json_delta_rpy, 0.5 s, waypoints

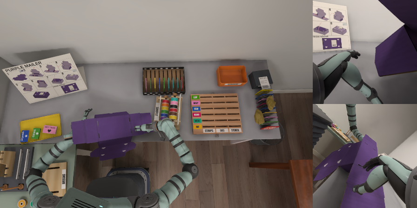R 474 -174 886, -3 44 -90, 8 90 43, 56, tips 12 5 104, 18 73 105, 3 74 105. L 561 140 849, 23 -72 -66, -96 -28 -4, 81, tips 13 31 89, 18 -111 90, 3 -111 91. Base. Camera 276 -281 2206, 27 0 -96, -2 -100 -1

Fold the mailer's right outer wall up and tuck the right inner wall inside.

{"right": {"position": {"x": -62.6, "y": 1.3, "z": 10.6}, "rotation": {"roll": 4.7, "pitch": 18.3, "yaw": -7.3}, "grip": 0.47, "thumb": {"thumb_x": 0.1, "thumb_y": 9.1, "thumb_z": 0.0}, "index": {"index_x": 0.0, "index_y": -9.1, "index_z": 0.0}, "middle": {"middle_x": 0.0, "middle_y": -10.5, "middle_z": 0.1}}, "left": {"position": {"x": -0.5, "y": -0.1, "z": 0.4}, "thumb": {"thumb_x": -0.7, "thumb_y": 0.3, "thumb_z": -0.4}, "index": {"index_x": 0.1, "index_y": 0.0, "index_z": 0.1}, "middle": {"middle_x": -0.1, "middle_y": -0.4, "middle_z": -0.6}}, "base": {"forward": -0.1, "left": 0.0, "turn_left": 0.0}}
